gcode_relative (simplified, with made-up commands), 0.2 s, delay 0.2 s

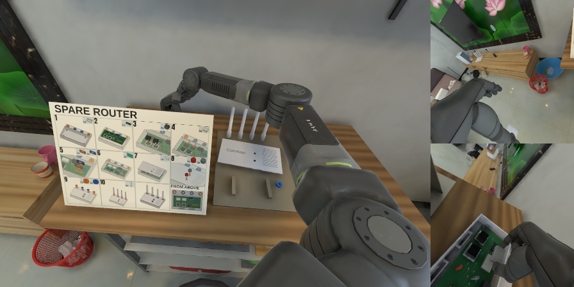R 657 -308 77, -1 1 -100, 88 48 0, 17, tips 14 25 124, 15 68 125, 7 45 63, -10 43 56, -22 42 51. L 298 418 327, 0 0 -100, -98 -17 0, 96, tips 15 12 123, 21 -106 124, 4 -106 125, -13 -107 122, -28 -104 102. Base. Head -39 40. Camera 111 -53 532, 52 -48 -71, -63 -77 7

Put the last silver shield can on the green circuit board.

T1 G91 G1 X2.1 Y0.7 Z-10.1 A0.0 B0.0 C0.0 S2.3
